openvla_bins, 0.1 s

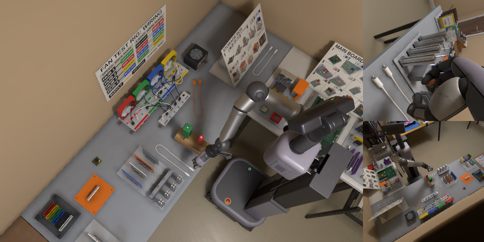R 83 206 1543, -30 12 95, -65 69 -30, 9, tips 14 24 90, 15 54 91, 5 37 62, -8 34 56. Base. Camera 2443, 5 -36 -93

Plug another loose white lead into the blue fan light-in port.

125 135 138 128 128 126 28 128 128 128 128 128 128 128 128 128 128 128 128 128 128 128
